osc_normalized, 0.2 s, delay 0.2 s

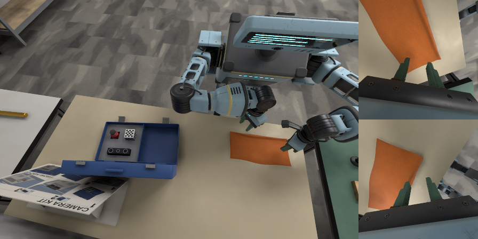R 385 -24 83, 4 -4 -100, -80 -60 -1, 38. L 461 158 82, -6 -5 -100, -80 60 2, 41. Base. Camera 813 -250 823, -48 -11 -87, -17 99 -3

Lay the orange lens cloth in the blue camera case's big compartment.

[0.004, 0.071, 0.004, -0.011, -0.020, 0.232, 0.21, 0.055, -0.071, -0.003, -0.024, 0.015, -0.220, 0.20, 0.000, 0.000, 0.000]
